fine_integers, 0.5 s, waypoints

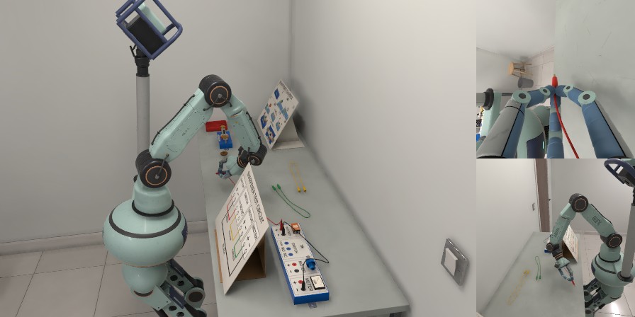R 250 247 84, -57 56 -61, 47 -38 -79, 0, tips 0 -9 146, 7 4 146, -6 3 147. Base. Camera 150 -1453 1054, 9 88 -47, 99 -13 -4
25032,24735,8427,-20507,-9311,4022,0,0,-913,14622,707,383,14635,-593,314,14662,0,0,0

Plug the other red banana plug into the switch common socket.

28901,19817,24973,-21391,-10724,2995,6,0,-123,14224,-354,-224,14025,513,-297,13951,-9,-13,1
